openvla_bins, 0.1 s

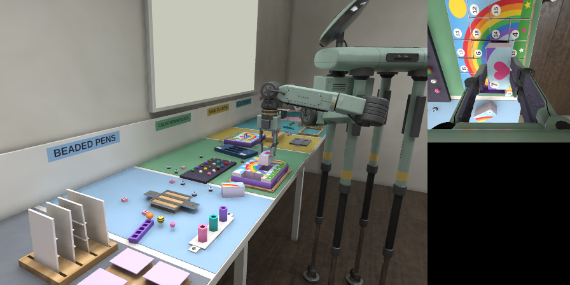R 219 34 1194, -2 97 26, 88 14 -45, 38. Base. Camera 460, 1 -97 -26

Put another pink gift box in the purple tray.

128 130 129 128 128 128 76 128 128 128
